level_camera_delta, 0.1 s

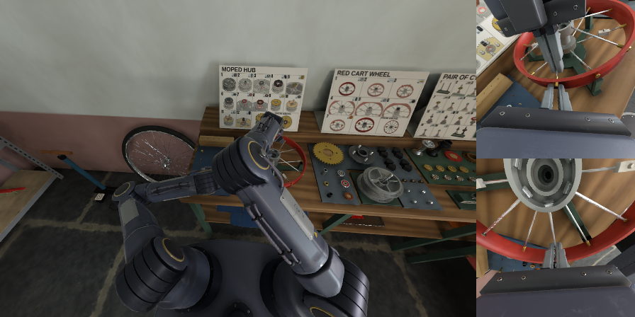R 59 599 429, -26 96 -12, 42 0 -91, 2. L 14 612 406, 53 60 60, 48 37 -80, 9. Base. Head 5 52. Camera 680, 0 79 61, 100 0 0

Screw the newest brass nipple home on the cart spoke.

R498500500500501501498 L500500499500500500507 B500500500
